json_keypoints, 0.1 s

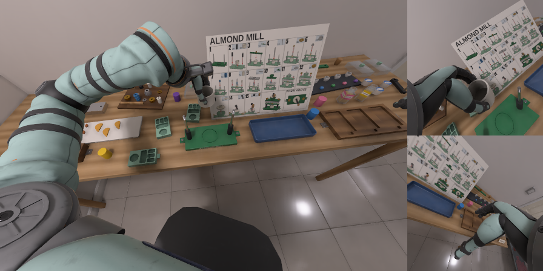R 442 -303 240, 0 0 -100, 100 0 0, 81, tips 13 -10 103, 18 89 104, 3 90 105. L 480 129 197, 10 -33 -94, -97 -23 -3, 47, tips 13 -9 104, 20 -69 105, 6 -69 106. Base. Head 17 46. Camera 173 24 467, 51 21 -84, 29 -96 -6
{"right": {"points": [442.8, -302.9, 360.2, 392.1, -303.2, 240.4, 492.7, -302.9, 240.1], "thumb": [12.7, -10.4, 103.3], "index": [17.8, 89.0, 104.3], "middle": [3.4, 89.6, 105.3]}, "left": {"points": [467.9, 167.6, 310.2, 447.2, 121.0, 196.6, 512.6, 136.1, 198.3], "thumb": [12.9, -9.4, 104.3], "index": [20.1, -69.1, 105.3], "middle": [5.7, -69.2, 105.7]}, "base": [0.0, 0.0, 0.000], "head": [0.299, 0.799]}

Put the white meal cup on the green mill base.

{"right": {"points": [442.4, -303.1, 360.3, 391.7, -303.4, 240.5, 492.3, -303.1, 240.2], "thumb": [12.6, -10.3, 103.3]}, "left": {"points": [463.2, 165.3, 300.8, 451.3, 120.1, 187.3, 501.2, 133.3, 188.6], "thumb": [13.0, -19.0, 103.4], "index": [19.9, -64.7, 105.0], "middle": [5.4, -63.9, 104.5]}, "base": [-0.2, -0.1, 0.000]}
